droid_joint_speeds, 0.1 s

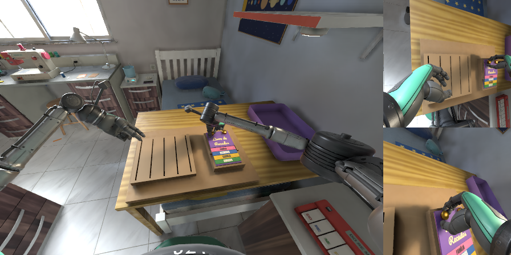R joints 66 29 -78 88 31 -88 91, 562 -120 85, -1 0 -100, 84 -54 -1, 23, tips 14 26 124, 24 65 126, 6 64 126, -11 43 56, -22 42 51. L joints 31 50 -20 99 88 -87 67, 451 193 188, -38 -81 -45, -67 -9 73, 21, tips 11 -37 124, 21 -80 125, 4 -67 125, -10 -40 66, -22 -39 59. Torso joints 335. Base. Head -2 41. Camera 104 -2 557, 73 -2 -69, -3 -100 0

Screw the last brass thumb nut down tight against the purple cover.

[-0.01, 0.61, -0.01, 0.30, 0.50, 1.44, -1.92, 0.61, 0.000, 0.000, 0.000, -0.005, 0.020, -0.005, 0.000, 0.023, -0.005, 0.000, -0.006, 0.026, -0.002, -0.012, 0.027, 0.01, 0.00, 0.00, -0.02, 0.00, 0.00, -0.01, 0.78, 0.000, 0.000, 0.000, 0.000, 0.000, 0.000, 0.000, 0.000, 0.000, 0.000, 0.000, 0.000, 0.000, 0.000, 0.000, 0.000, 0.000, 0.000, 0.00, 0.00, 0.00]
